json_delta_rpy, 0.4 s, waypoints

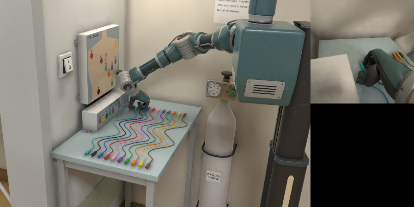R 498 -546 -2, 20 -26 -94, -79 -62 0, 14, tips 17 26 107, 17 67 108, 6 43 74, -10 40 66, -22 39 60. Base. Camera 222 1074 656, 11 -93 -36, -99 -13 4

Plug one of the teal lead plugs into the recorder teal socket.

{"arm": {"position": {"x": 0.1, "y": 0.6, "z": -0.1}, "grip": 0.06, "thumb": {"thumb_x": 0.7, "thumb_y": 3.6, "thumb_z": -0.1}, "index": {"index_x": 1.5, "index_y": -8.5, "index_z": 0.1}, "middle": {"middle_x": 0.0, "middle_y": 0.0, "middle_z": 0.1}, "ring": {"ring_x": 0.0, "ring_y": 0.0, "ring_z": 0.1}, "little": {"little_x": 0.2, "little_y": 0.0, "little_z": 0.1}}}
